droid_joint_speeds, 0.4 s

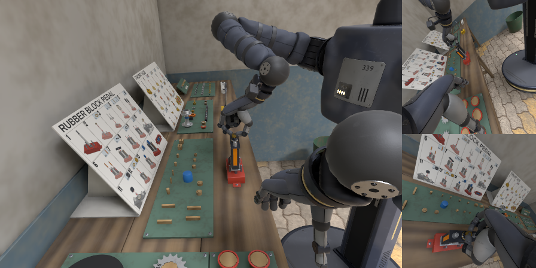R joints 112 21 -110 121 81 -100 147, 439 -99 130, 0 0 -100, 65 -76 0, 2, tips 18 35 106, 18 59 107, 7 45 63, -10 43 56, -22 42 51. L joints 53 48 -30 92 99 -103 -59, 496 265 141, 1 0 -100, 11 99 0, 96, tips 15 12 123, 21 -106 124, 4 -106 125, -13 -107 122, -28 -104 102. Torso joints 639. Base. Camera 708 494 447, -24 -87 -42, -95 30 -7

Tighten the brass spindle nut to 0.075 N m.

[0.27, 0.13, -0.25, 0.28, -0.30, 0.50, -0.58, 0.95, -0.001, -0.028, 0.010, -0.004, 0.025, 0.011, 0.000, 0.000, 0.000, 0.003, -0.001, 0.001, 0.000, 0.000, 0.000, 0.01, 0.00, 0.00, -0.01, 0.00, -0.01, 0.00, 0.00, 0.000, 0.000, 0.000, 0.000, 0.000, 0.000, 0.000, 0.000, 0.000, 0.000, 0.000, 0.000, 0.000, 0.000, 0.000, -0.004, 0.000, 0.000, 0.000]
